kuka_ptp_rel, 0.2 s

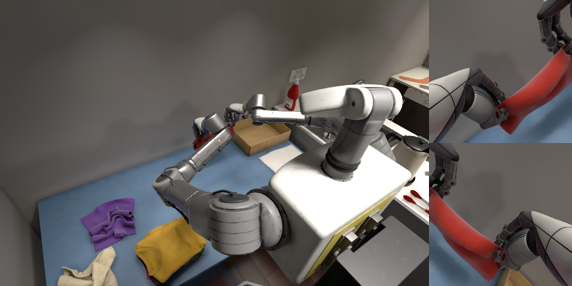R joints 49 52 -59 95 36 -46 48, 763 -241 263, 16 5 -99, 95 28 17, 4, tips 17 43 133, 25 64 136, 7 64 136, -12 58 132. L joints 55 14 -59 83 10 -77 69, 737 -53 264, 17 -1 -98, -98 7 -17, 7, tips 17 -41 133, 25 -64 135, 6 -66 136, -11 -60 132. Torso joints 907. Base. Camera -120 447 1081, 63 -42 -66, -52 -85 5

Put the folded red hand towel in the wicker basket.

R: PTP_REL {A1 -0.06, A2 0.09, A3 -0.01, A4 -0.44, A5 0.40, A6 0.54, A7 -0.35}
R: GRIP(0.0)
L: PTP_REL {A1 0.27, A2 -0.42, A3 -0.15, A4 -0.74, A5 0.04, A6 0.14, A7 0.00}
L: GRIP(0.0)
SET_base({forward 5.2, left -14.8, turn_left -0.42})
